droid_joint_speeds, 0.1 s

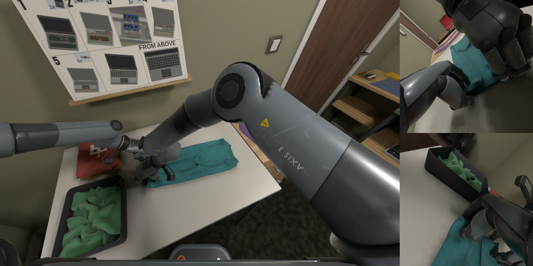R joints 110 -3 -123 75 -163 -15 -91, 394 217 22, 3 5 -100, -23 97 4, 23, tips 17 26 124, 25 65 125, 6 66 125, -14 68 121. L joints 67 75 -97 98 142 -31 -80, 508 245 18, 3 -8 -100, -26 96 -8, 27, tips 17 -25 123, 25 -68 124, 6 -68 125, -14 -66 121. Torso joints 738. Base. Head 0 49. Camera 128 0 640, 66 0 -75, 0 -100 0

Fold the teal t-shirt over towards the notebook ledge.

[0.00, 0.00, 0.00, 0.00, 0.00, 0.00, 0.00, 0.87, 0.000, 0.014, 0.000, -0.002, -0.017, 0.000, 0.000, -0.014, 0.000, 0.001, -0.014, 0.000, 0.00, 0.00, 0.00, 0.00, 0.00, 0.00, 0.00, 0.80, 0.000, -0.010, 0.000, -0.001, 0.009, 0.000, 0.000, 0.010, 0.000, 0.001, 0.014, 0.000, 0.000, 0.000, 0.000, 0.00, 0.00, 0.00]
